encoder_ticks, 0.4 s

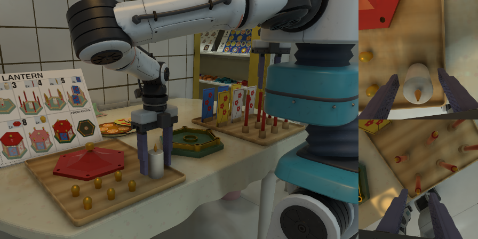R joints 111 68 -110 138 -84 84 -67, 306 -250 214, 0 0 -100, -71 -71 0, 40. L joints 69 61 -98 118 68 -72 61, 358 263 39, 0 0 -100, -1 -100 0, 74. Torso joints 394. Base. Camera -203 745 391, 67 -69 -28, -71 -70 1
3313,2818,801,3615,1087,3005,1289,40,2835,2741,933,3391,2820,1225,2743,74,394,0,0,2048

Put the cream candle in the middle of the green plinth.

3313,2818,801,3615,1087,3005,1289,40,2835,2741,933,3392,2821,1224,2743,34,394,0,0,2048
